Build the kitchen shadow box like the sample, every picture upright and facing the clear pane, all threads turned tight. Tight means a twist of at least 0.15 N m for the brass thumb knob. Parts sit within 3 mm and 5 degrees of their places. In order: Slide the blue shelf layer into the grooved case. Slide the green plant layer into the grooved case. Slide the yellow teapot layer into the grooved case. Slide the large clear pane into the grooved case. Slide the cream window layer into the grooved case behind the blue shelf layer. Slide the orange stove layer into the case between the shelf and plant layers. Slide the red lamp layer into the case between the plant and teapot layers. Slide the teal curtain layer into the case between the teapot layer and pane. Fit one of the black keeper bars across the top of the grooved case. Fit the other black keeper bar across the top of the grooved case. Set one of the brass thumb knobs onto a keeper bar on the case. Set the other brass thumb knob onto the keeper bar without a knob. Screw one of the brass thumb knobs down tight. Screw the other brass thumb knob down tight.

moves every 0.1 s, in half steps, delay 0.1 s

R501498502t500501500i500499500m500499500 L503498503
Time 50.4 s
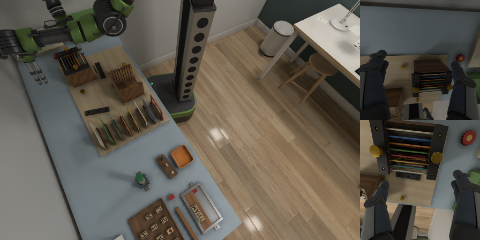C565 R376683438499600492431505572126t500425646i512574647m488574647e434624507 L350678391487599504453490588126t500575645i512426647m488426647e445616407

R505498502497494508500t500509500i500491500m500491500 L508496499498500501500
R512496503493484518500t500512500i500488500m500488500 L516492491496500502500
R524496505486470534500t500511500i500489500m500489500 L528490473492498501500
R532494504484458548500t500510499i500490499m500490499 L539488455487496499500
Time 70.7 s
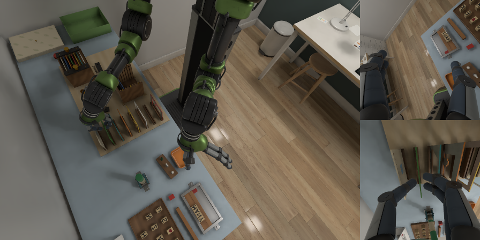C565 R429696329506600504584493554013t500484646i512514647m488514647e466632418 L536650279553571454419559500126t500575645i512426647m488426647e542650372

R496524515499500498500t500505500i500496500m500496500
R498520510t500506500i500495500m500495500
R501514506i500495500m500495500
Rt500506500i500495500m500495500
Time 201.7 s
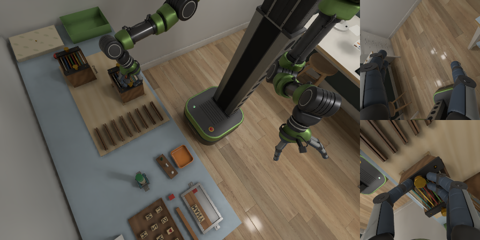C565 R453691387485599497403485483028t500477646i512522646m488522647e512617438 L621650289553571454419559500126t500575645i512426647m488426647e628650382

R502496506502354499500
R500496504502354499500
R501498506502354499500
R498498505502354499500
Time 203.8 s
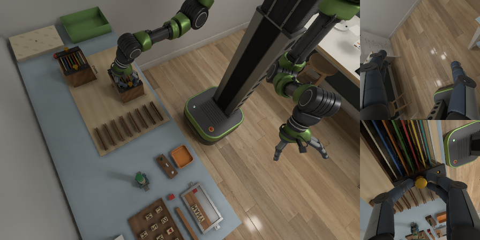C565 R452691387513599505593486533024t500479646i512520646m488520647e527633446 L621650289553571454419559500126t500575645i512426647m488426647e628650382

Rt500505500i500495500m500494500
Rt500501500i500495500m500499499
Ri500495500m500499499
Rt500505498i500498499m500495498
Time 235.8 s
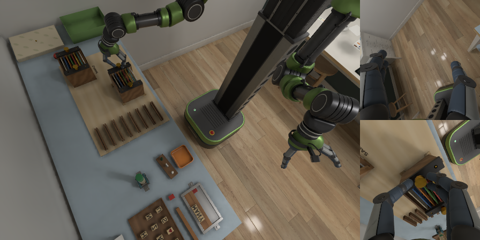C565 R434691415514599501599486505028t500477646i512522646m488522647e522627452 L622642281553571454419559500126t500575645i512426647m488426647e629642373

Rt500505500i500495500m500494499
hold
Rt500505500m500494500
Rt500501500i500495500m500495500
Ri500495500m500495500
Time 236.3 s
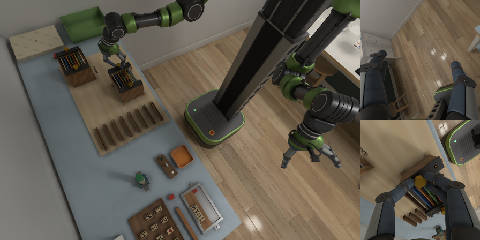C565 R434691415514599501599486506019t500481646i512518646m488517647e522627452 L622642281553571454419559500126t500575645i512426647m488426647e629642373

Ri500500501m500498500
Rt500506498i500498499m500497499
R501500502t500510497i500495498m500495498
Rt500511496i500494497m500494497
Rt500508497i500495498m500495498
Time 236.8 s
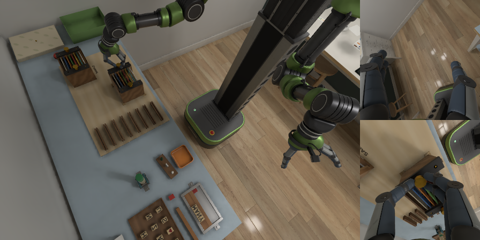C565 R434691415514599501599486506017t500482645i512516647m488515647e522627452 L622642281553571454419559500126t500575645i512426647m488426647e629642373

R503498503500526500500
R504498505500572500500t500507498
R503498507500614500500
R505500507500638500500t500509497i500495498m500494498
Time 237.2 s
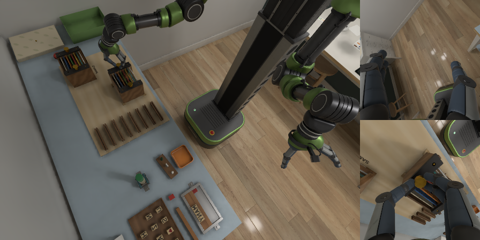C565 R434691416514599497597486481016t500482645i512516646m488515646e522626451 L622642281553571454419559500126t500575645i512426647m488426647e629642373

R505500507502646499500t500510497i500494498m500493498
R507498506502648499500t500511496i500493498m500493497
R507498506502648499500
R509498505502646499500
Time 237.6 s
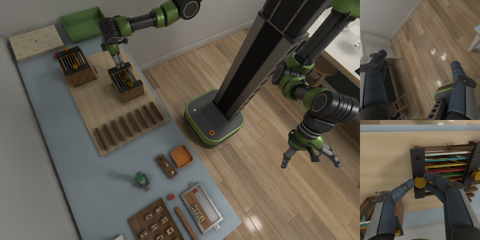C565 R434691416508599488557485420016t500482645i512515646m488514646e517621447 L622642281553571454419559500126t500575645i512426647m488426647e629642373

R508498503502646499500
R510498502502646499500
R509498501501646497500
R508498499501646497500
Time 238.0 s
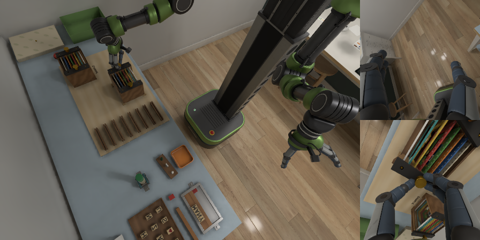C565 R435691416494599486463485408016t500482645i512516646m488515646e509613444 L622642281553571454419559500126t500575645i512426647m488426647e629642373

R508498499501644497500
R506498498500644500500
R506498498500646500500
R506498498499646498500
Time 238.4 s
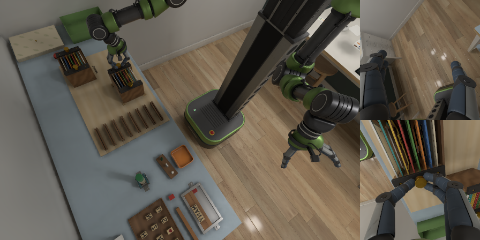C565 R435691416486599496406485470016t500482645i512516646m488515646e503607445 L622642281553571454419559500126t500575645i512426647m488426647e629642373

R503498497497646499500
R501498497497646499500
R501498497498646501500
R499498498500646500500
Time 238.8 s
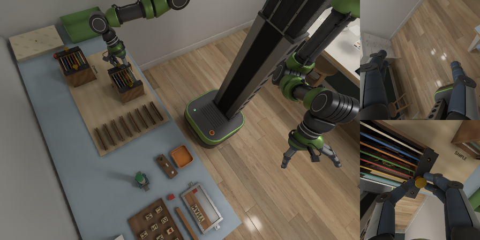C565 R435691415488599508417485554016t500483645i512516646m488515646e506613449 L622642281553571454419559500126t500575645i512426647m488426647e629642373

R499498498498646501500
R497498499498646501500
R498498501498646501500
R497498503498644501500
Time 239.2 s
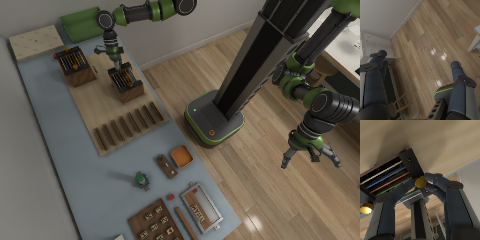C565 R435691415499599515490485598016t500483645i512516646m488515646e513621453 L622642281553571454419559500126t500575645i512426647m488426647e629642373

R498498505498644501500
R500498504498644501500
R500498504499618503500t500505499i500496499m500496499
R501498502499572503500t500501500i500501500m500501500
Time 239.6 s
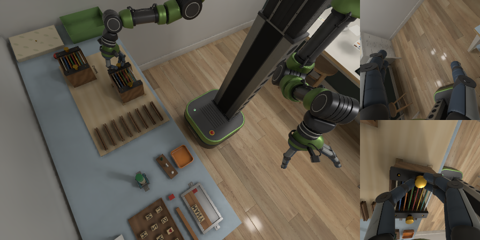C565 R434691415511599510569485571016t500482645i512516646m488515646e520626454 L622642281553571454419559500126t500575645i512426647m488426647e629642373

Rt500499500i500502500m500502500
Rt500499500
hold
hold
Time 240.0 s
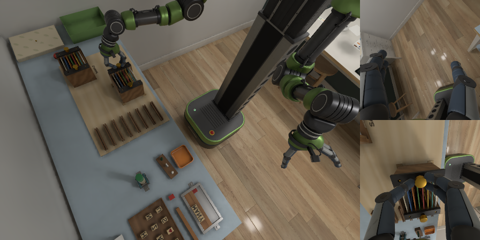C565 R434691415511599507583486554020t500480645i512518647m488517646e522627454 L622642281553571454419559500126t500575645i512426647m488426647e629642373

R503498501502474499500t500497499i500503500m500503500
R504498500502428499500t500496499
R504496500500386500500t500496499
R504496498498362501500t500499500i500502500m500503500
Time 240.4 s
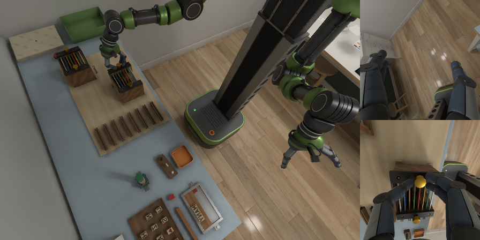C565 R434691415510599511567485573025t500478645i512520647m488519646e521627454 L622642281553571454419559500126t500575645i512426647m488426647e629642373

R504498498497356499500t500500501i500502500
R504498498497354499500
R504498500497354499500
R505498502498354501500
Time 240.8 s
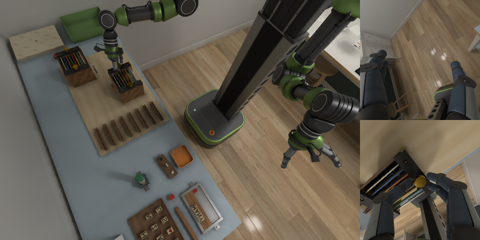C565 R435691415498599515487485598028t500477645i512522647m488521646e515623454 L622642281553571454419559500126t500575645i512426647m488426647e629642373

R505498502498354501500
R506496504500354500500
R506496504499354498500
R506496504501356497500
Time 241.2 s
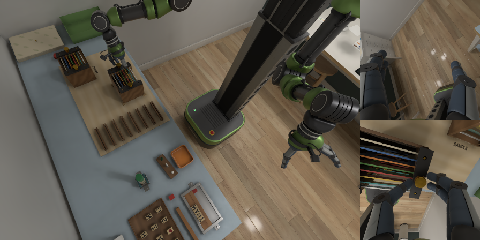C565 R435691415488599509422485561028t500477645i512522647m488522646e508615451 L622642281553571454419559500126t500575645i512426647m488426647e629642373

R504496505501356497500
R503496503501354497500
R502498506499354498500
R502498506500354500500
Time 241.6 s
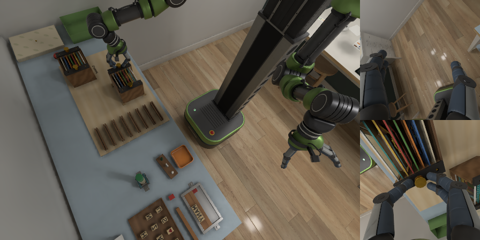C565 R435691416486599497404485478028t500477645i512522647m488522646e503608446 L622642281553571454419559500126t500575645i512426647m488426647e629642373

R502498506500354500500
R502498504502354499500
R499496503503354501500
R499498503503354501500
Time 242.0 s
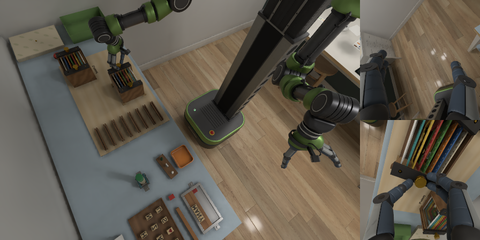C565 R435691416495599486466485407028t500477645i512522647m488522646e506611444 L622642281553571454419559500126t500575645i512426647m488426647e629642373

R499498503501356502500
R499498503501356502500
R500498500501354502500
R500498500503354501500
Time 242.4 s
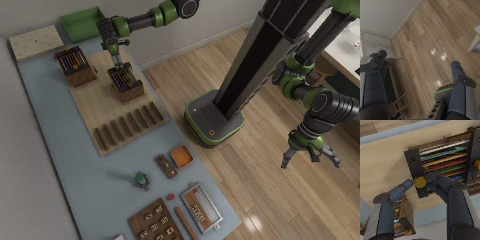C565 R434691416507599487550485415028t500477645i512522647m488522646e515620446 L622642281553571454419559500126t500575645i512426647m488426647e629642373

R500500500501354502500
R500500500501356502500
R500500500499382503500
R499500503499428503500
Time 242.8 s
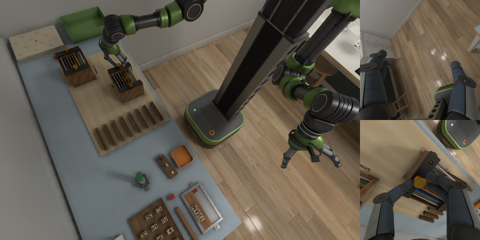C565 R434691415515599496596485475028t500477645i512522647m488522646e521626450 L622642281553571454419559500126t500575645i512426647m488426647e629642373

R501500502
hold
hold
hold
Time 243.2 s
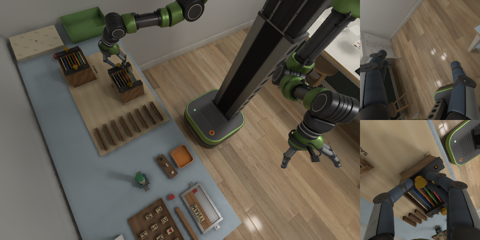C565 R434691416514599501599486506028t500477645i512522647m488522646e522627452 L622642281553571454419559500126t500575645i512426647m488426647e629642373

hold
R502498504t500504500i500496500m500496500
Rt500505500i500495500m500495500
Rt500505500i500495500
Rt500501500i500495500m500495500
Rt500499500i500495500m500495500
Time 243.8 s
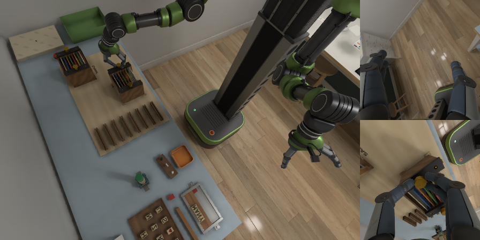C565 R434691416514599501599486506020t500480646i512518647m488518646e522627452 L622642281553571454419559500126t500575645i512426647m488426647e629642373

Ri500495500m500499500
Rt500503499i500498499m500499499
Rt500508497i500497498m500497498
Rt500512496i500495497m500494498
Rt500509497i500495498
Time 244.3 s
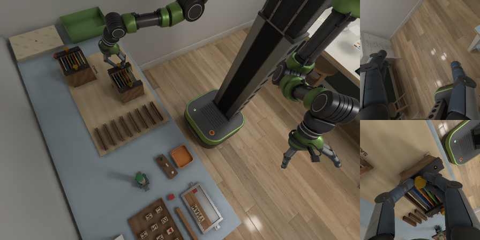C565 R434691416514599501599486506019t500480646i512515647m488516646e522627452 L622642281553571454419559500126t500575645i512426647m488426647e629642373

R503498501500508500500
R503498503500550500500t500507498
R502498504500596500500i500494498
R502498506500630500500t500508497m500494498
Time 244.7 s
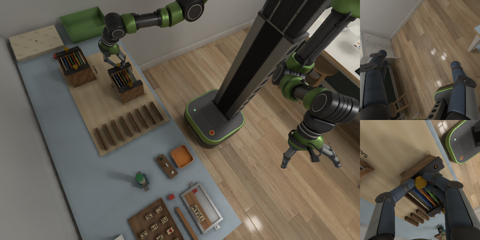C565 R434691416514599499599486497016t500482645i512515646m488516646e522627452 L622642281553571454419559500126t500575645i512426647m488426647e629642373

R502498506502642499500t500510497i500494498m500493498
R504498505503646501500t500511496i500493497m500492497
R504498505503646501500
R506498504503646501500
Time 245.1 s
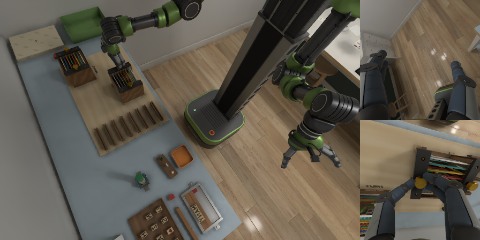C565 R434691416510599489566485426016t500482645i512515646m488516646e517622447 L622642281553571454419559500126t500575645i512426647m488426647e629642373

R506498504502646499500i500493498
R505498502500646500500
R507498501500646500500
R507498501500644500500
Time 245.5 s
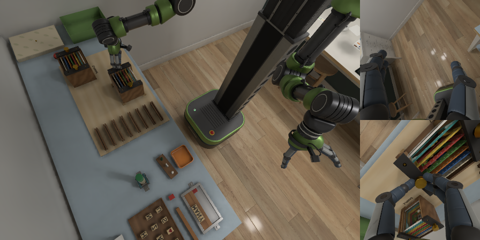C565 R435691416497599486484485402016t500482645i512515646m488515646e509614444 L622642281553571454419559500126t500575645i512426647m488426647e629642373

R506498499501644497500
R504498500501646497500
R504498498499646498500
R504498498500646500500
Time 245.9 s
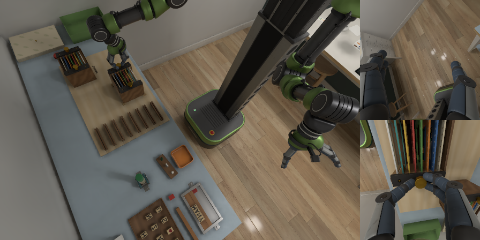C565 R435691416487599493414486450016t500482645i512515646m488516646e503607444 L622642281553571454419559500126t500575645i512426647m488426647e629642373

R504498498500646500500
R502498499499646498500
R501498497497646499500
R499498498498646501500
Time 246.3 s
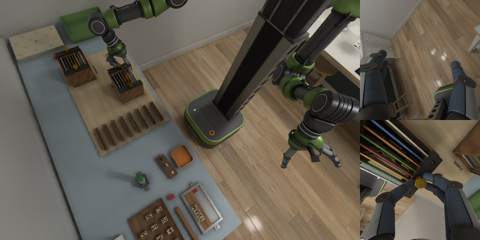C565 R435691415487599506407485535016t500482645i512515646m488516646e504611448 L622642281553571454419559500126t500575645i512426647m488426647e629642373

R499498498498646501500
R500498500498646501500
R498498501498646501500
R498498501498646501500
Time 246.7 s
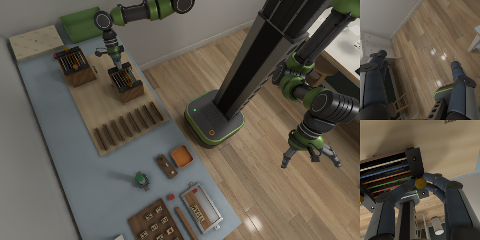C565 R434691415496599514469485594016t500482645i512515646m488516646e512620453 L622642281553571454419559500126t500575645i512426647m488426647e629642373

R499498503498644501500
R500498504499644503500
R500498504501636502500t500507498i500494498m500494498
R501498502499596503500t500503499i500498499m500498499
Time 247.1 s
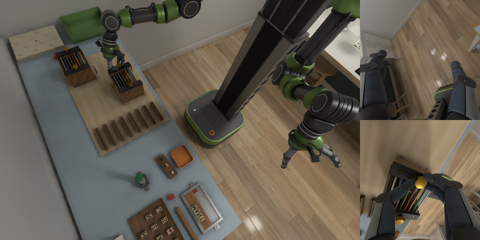C565 R434691415508599512553485584016t500482645i512514646m488515646e520626454 L622642281553571454419559500126t500575645i512426647m488426647e629642373

R503498501499542503500t500499500i500501500m500501500
R504498500500468500500t500498500i500502500m500502500
R504496498502408499500t500497500i500503500m500503500
R504496498502372499500t500497500i500504500m500504500
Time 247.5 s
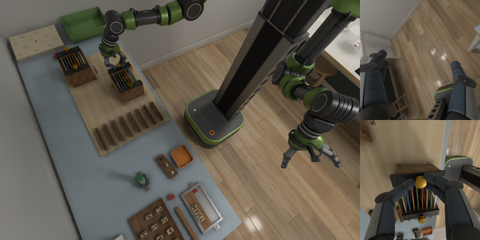C565 R434691415511599509578486561019t500480645i512516647m488517646e522627454 L622642281553571454419559500126t500575645i512426647m488426647e629642373

R504496498500358500500i500503500m500503500
R506498498497354499500
R504498500497354499500t500501500i500503500m500502500
R505498502497354499500t500501500
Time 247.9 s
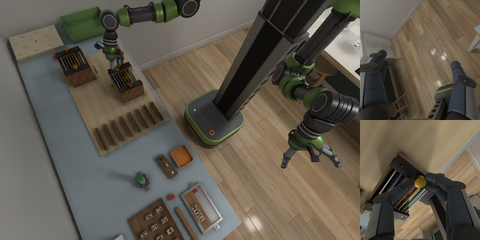C565 R435691415501599515509485598025t500477645i512519647m488520646e516623454 L622642281553571454419559500126t500575645i512426647m488426647e629642373

R505496502497354499500t500500501
R505496502497354499500t500499500
R505498502499354498500t500499500
R506498504499354498500
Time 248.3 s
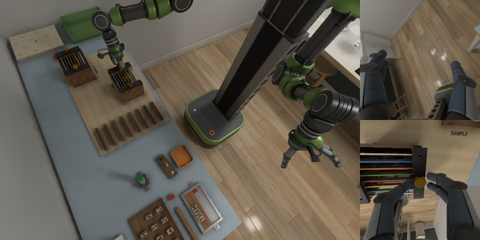C565 R435691416491599511437485577027t500478646i512522647m488522646e508616451 L622642281553571454419559500126t500575645i512426647m488426647e629642373

R506496504499356498500
R504496505499356498500
R504496505502354499500
R502496506502354499500
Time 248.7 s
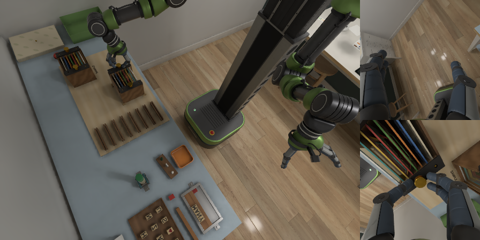C565 R435691416486599498402485489028t500477645i512522647m488522646e503608446 L622642281553571454419559500126t500575645i512426647m488426647e629642373

R502498506502354499500
R500498504502354499500
R500498504502354499500
R499498503500354500500
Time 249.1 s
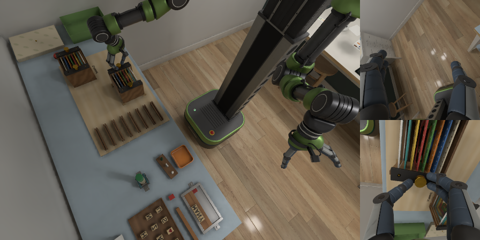C565 R434691416492599488446486417028t500477645i512522647m488522646e505610444 L622642281553571454419559500126t500575645i512426647m488426647e629642373

R499498503500356500500
R499498503501356502500
R501498502501354502500
R500498500501354502500
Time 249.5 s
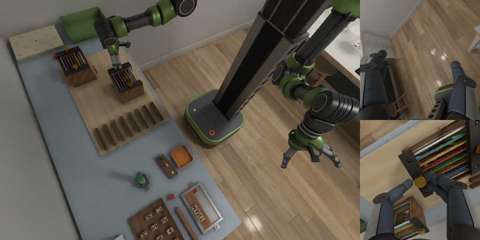C565 R434691416505599486530485406028t500477645i512522647m488522646e513618445 L622642281553571454419559500126t500575645i512426647m488426647e629642373

R500498500501354502500
R502500499501356502500
R502502499501364502500
R500500500499404503500
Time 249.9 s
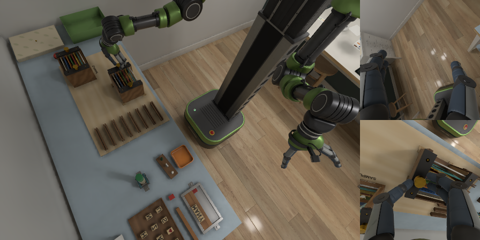C565 R434691416514599495592485464028t500477645i512522647m488522646e520625450 L622642281553571454419559500126t500575645i512426647m488426647e629642373

R498498501499450503500
hold
hold
hold
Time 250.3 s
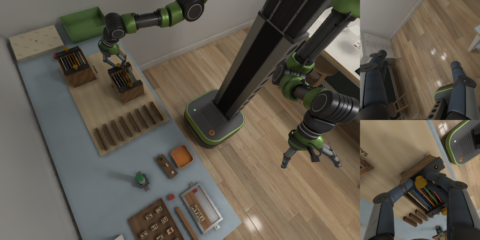C565 R434691416514599501599486506028t500477645i512522647m488522646e522627452 L622642281553571454419559500126t500575645i512426647m488426647e629642373

hold
R502500504t500504500i500496500m500496500
Rt500505500i500495500
Ri500495500m500496500
Rt500505500i500495500m500496500
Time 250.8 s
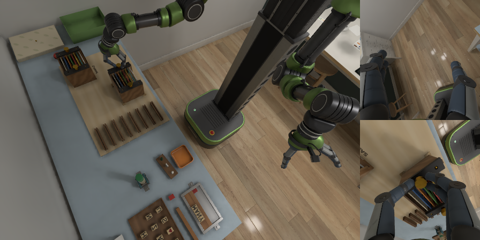C565 R434691416514599501599486506021t500480645i512519647m488519646e522627452 L622642281553571454419559500126t500575645i512426647m488426647e629642373

Rt500499500i500495500m500496500
R503498501t500499500i500495500m500500501
Rt500504499i500498499m500498499
Rt500509497i500496498m500496498
R501500502500508500500t500510497m500494498
R502498504500550500500i500496498m500495498
